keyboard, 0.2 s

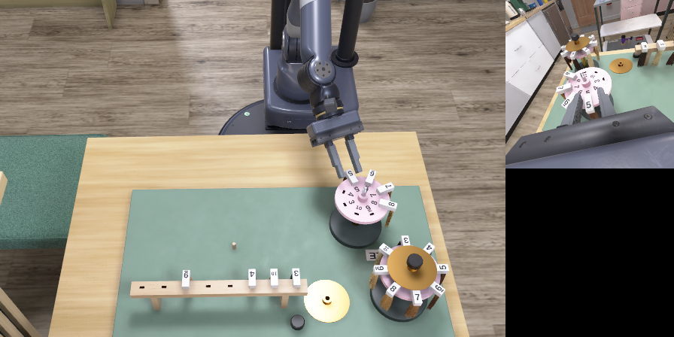R 210 982 732, 31 50 -81, -93 0 -36, 30. Base. Camera 1144, 0 80 60, 100 0 0

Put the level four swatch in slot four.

> a24 r3 s21 e2
